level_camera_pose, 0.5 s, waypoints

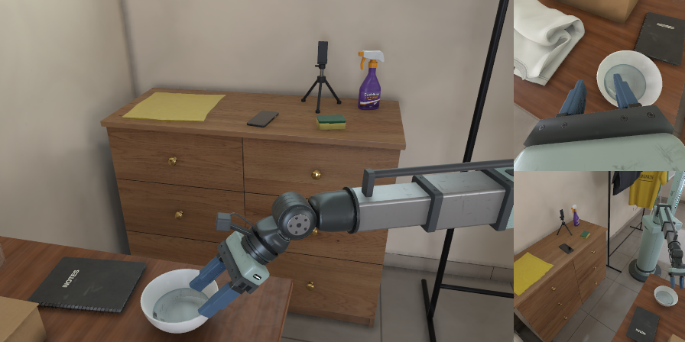R -105 549 572, -74 64 -21, -37 -12 92, 51. Camera 663, -1 46 89, 100 2 0
R474637393426564479463488592051

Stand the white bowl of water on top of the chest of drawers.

R465651390426564479463488592032
